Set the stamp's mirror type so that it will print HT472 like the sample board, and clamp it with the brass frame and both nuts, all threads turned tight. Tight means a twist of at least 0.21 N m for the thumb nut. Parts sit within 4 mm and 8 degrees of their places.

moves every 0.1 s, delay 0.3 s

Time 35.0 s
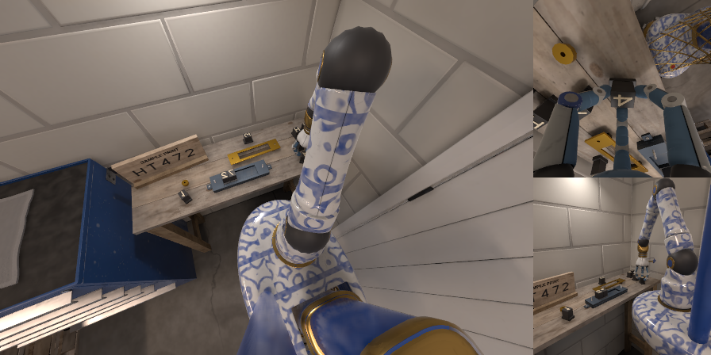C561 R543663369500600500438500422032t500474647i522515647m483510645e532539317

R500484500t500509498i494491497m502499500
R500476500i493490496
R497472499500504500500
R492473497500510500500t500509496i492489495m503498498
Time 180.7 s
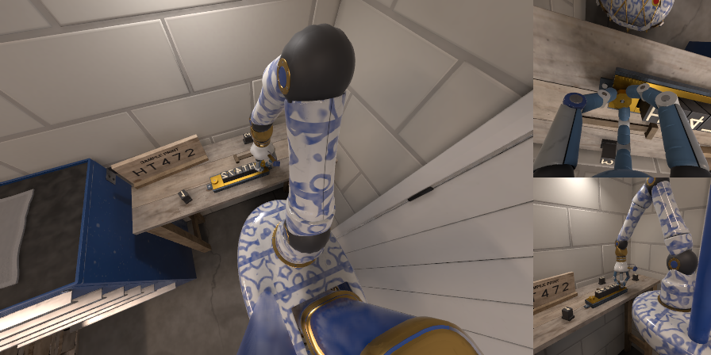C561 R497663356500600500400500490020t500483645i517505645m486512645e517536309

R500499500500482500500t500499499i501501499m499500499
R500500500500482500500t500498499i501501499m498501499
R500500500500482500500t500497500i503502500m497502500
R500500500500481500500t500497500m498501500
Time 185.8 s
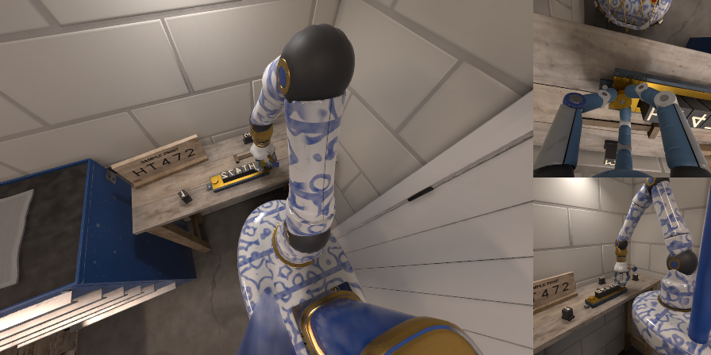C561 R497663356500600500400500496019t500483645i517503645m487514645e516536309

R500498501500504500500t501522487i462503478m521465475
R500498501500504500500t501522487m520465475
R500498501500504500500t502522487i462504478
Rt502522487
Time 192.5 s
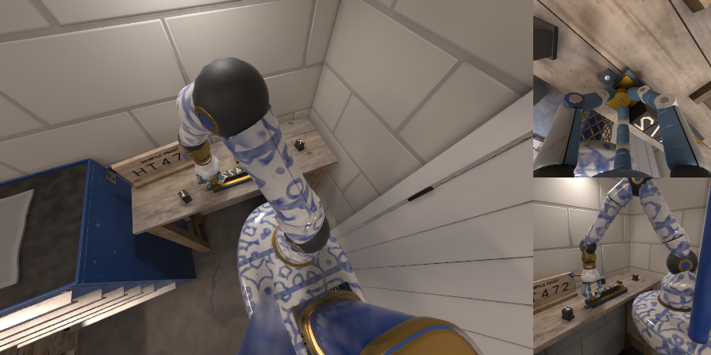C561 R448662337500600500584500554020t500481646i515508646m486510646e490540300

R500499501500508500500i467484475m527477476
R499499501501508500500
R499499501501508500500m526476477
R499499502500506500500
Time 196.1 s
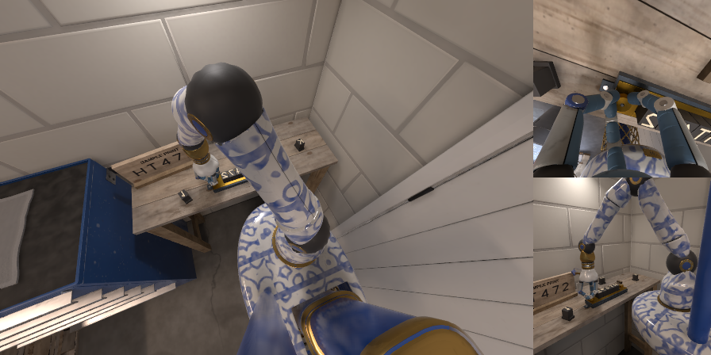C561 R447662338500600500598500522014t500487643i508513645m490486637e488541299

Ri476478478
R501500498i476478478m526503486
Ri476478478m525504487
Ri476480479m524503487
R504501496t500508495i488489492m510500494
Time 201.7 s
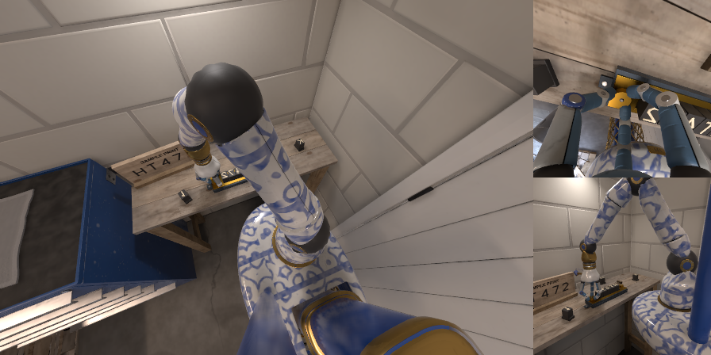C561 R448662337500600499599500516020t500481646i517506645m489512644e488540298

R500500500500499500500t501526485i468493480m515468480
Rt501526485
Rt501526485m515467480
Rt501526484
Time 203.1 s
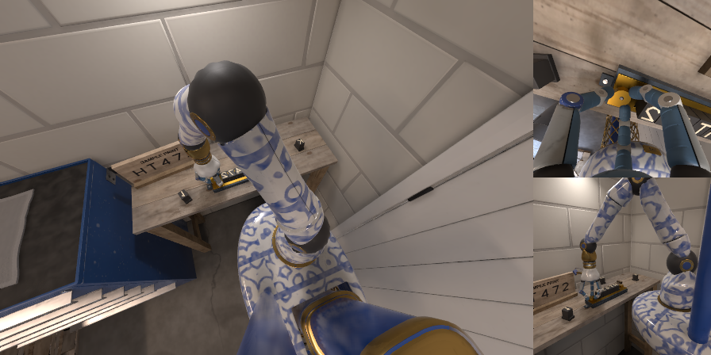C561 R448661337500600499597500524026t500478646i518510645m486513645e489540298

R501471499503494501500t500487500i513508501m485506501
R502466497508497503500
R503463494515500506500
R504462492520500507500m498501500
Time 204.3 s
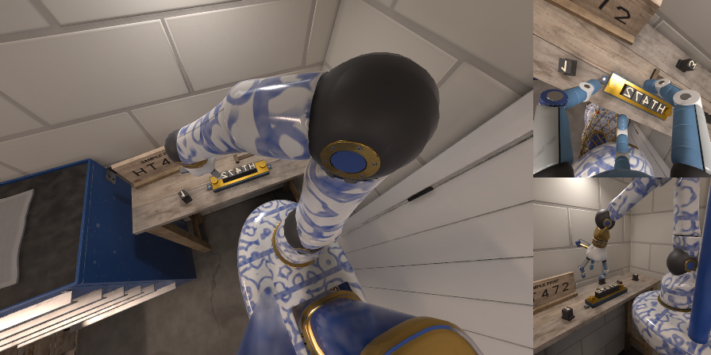C561 R449630333484590540593500537070t500457646i537522647m463521647e521528279

hold
hold
hold
hold
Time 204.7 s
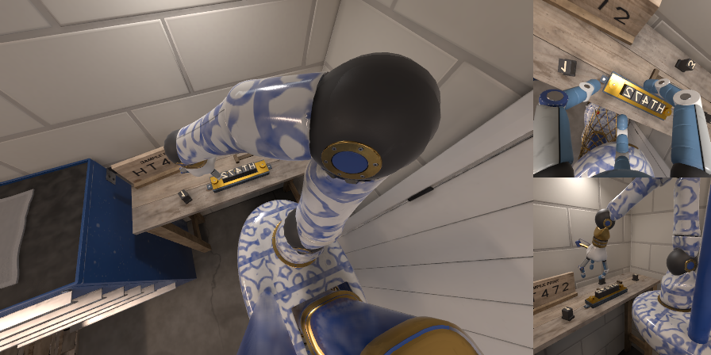C561 R449630333484590540593500537070t500457646i537522647m463521647e521528279

hold
hold
hold
hold
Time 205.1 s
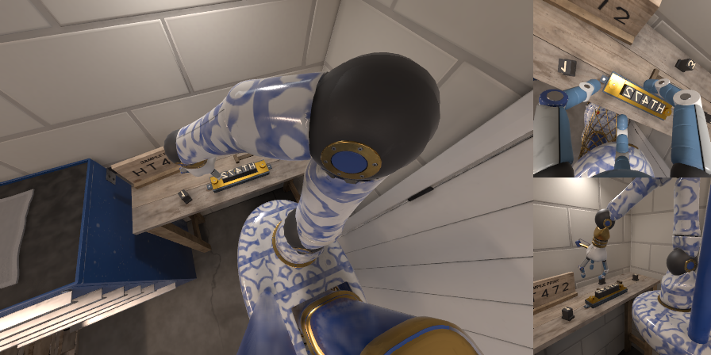C561 R449630333484590540593500537070t500457646i537522647m463521647e521528279

done
